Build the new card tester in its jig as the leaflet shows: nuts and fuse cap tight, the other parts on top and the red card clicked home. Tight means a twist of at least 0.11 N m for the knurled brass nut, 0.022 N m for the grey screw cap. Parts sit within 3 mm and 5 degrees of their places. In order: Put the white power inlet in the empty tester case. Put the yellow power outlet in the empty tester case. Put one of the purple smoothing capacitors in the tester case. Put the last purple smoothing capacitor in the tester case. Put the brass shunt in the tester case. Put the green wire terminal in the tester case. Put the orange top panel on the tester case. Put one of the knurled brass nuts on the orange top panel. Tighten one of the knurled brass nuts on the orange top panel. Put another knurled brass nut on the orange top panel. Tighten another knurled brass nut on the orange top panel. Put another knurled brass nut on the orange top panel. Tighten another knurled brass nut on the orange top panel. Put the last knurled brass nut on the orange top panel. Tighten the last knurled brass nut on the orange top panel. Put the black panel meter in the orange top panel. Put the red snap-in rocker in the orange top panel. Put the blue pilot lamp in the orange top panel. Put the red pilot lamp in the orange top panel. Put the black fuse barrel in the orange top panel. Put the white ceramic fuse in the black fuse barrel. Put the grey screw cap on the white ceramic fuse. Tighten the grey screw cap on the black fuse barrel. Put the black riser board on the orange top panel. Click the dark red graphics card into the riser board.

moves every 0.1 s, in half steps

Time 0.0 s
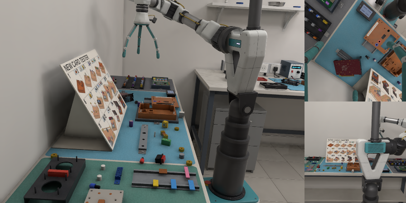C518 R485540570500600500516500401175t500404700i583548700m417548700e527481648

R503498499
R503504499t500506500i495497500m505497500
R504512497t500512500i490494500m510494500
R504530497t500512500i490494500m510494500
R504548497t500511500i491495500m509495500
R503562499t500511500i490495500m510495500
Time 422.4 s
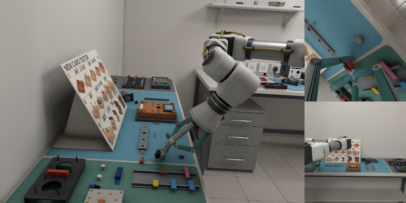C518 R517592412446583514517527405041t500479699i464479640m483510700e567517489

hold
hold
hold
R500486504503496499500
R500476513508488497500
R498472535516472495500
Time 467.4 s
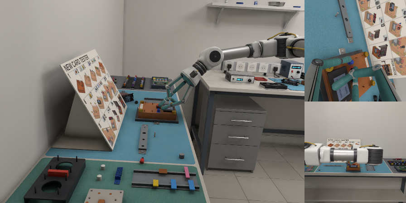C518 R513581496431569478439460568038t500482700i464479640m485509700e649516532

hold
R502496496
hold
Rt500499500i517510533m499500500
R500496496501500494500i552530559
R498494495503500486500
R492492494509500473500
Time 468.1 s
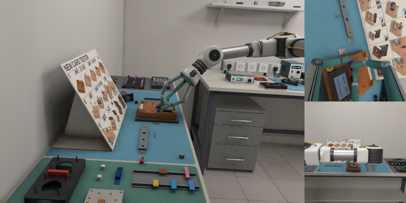C518 R513580496433571478437462568016t500481700i506503695m484509700e647515532

R488490494513500462500i510506505e421466495
R486488493517500450500e393452489
R483488493519500442500e370442477
R483490493522500437500e355440463
R481488493522500437500e349442448
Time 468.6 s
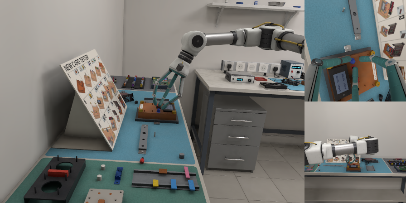C518 R512580496462592487426479564024t500481700i516509700m484509700e624505529

R485488490522500441500
R487490491518500448500
R489494494514500460500
R494496495510502472500
hold
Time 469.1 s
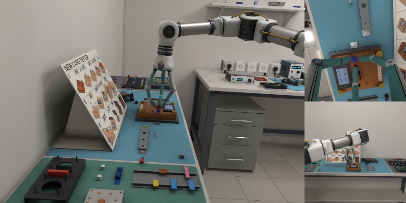C518 R511580495496600498422498563024t500481700i516509700m484509700e599497517

hold
hold
hold
R501498498
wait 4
R503496499
hold
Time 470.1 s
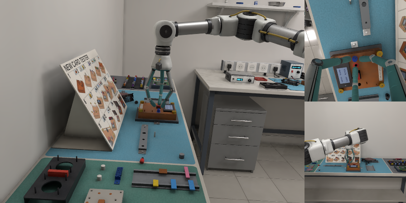C518 R511580495500600500423500563024t500481700i516509700m484509700e598497516

hold
R503502499t500505500i496497500m505497500
R503506499
Rt500505500i496497500
Rt500505500i495498500m505497500
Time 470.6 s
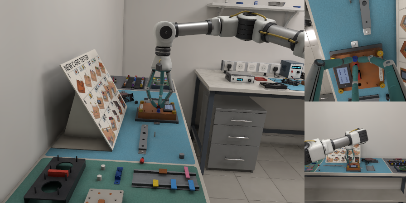C518 R511581496500600500423500563014t500486700i512507700m489507700e598497516

Rt500505500i495498500
Rt500505500i495498500m505497500
R502500496t500505500i496497500m505497500
R502504496t500505500i496497500m505497500
R502508496t500501499i499499499m501499499
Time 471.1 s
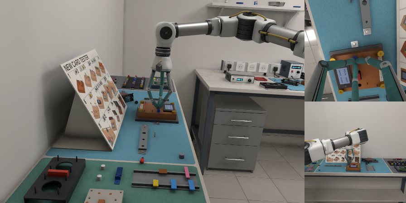C518 R511581496500600500423500563000t500494700i506503700m495503700e598498516

R504512497t500507498i492495497m508495497
R504516497t500506498i493496497m507496497
R503516499
R501518498t500508497i491495496m510494496
R501518498501498498500i490494496
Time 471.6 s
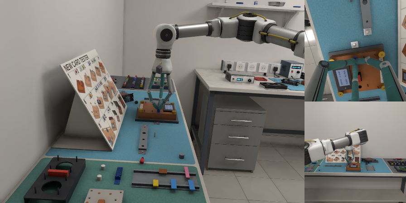C518 R511583496499600500423499563000t500495700i505503699m495503699e598499517

R501518498
hold
hold
R503520499
R503524499
R503530499
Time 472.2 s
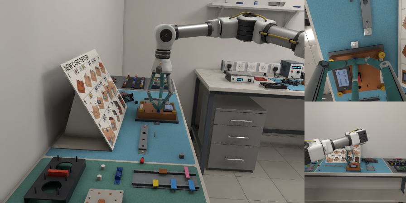C518 R511583496499600500422499563000t500495699i505503699m495503699e597499516

R504532500
hold
hold
hold
R504526500t500506498i492495497m509495497
R504518500t500498499i499499499m501499499
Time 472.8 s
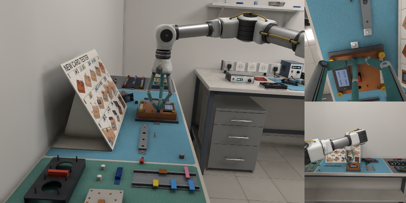C518 R511583496499600500422499563000t500495699i505503698m495503698e597499516

R503504499t500490501i507504501m493504501
R503488499t500488501i510506501m490506501
R503468499t500489501i511506502m489506502
R504450497t500495500m494503501
R505454496t500499500i502501500m499501500e504482497
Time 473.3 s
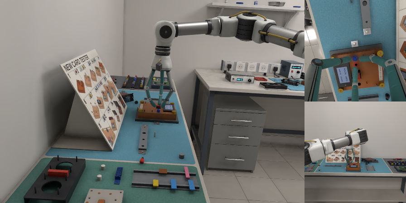C518 R511579496500600500422500563024t500482699i516509700m484509700e598498516

R504470497i499500500m501500500e503488499
R502484496t500501500e499492497
hold
hold
hold
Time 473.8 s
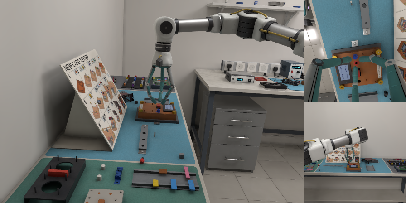C518 R511576496500600500422500563022t500483699i515509700m485509699e598495516

hold
Ri490494497
hold
Ri490494496
Ri491494496
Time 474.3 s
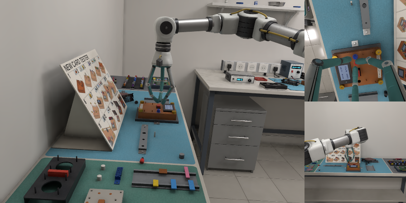C518 R511576496500600500422500563014t500483699i505503696m485509699e598495516

Ri491495496
Ri491495495
Ri491495495
Ri491495495
Ri491495495
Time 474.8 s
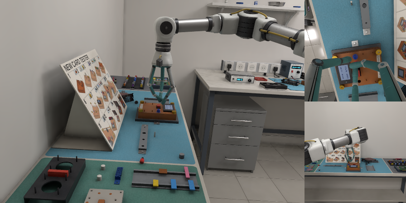C518 R511577496500600500422500563018t500483699i490494689m485509699e598495516

Ri491495494
Ri492495494
Ri492495494
Ri492495494
Rt500493500i499499497m494503500
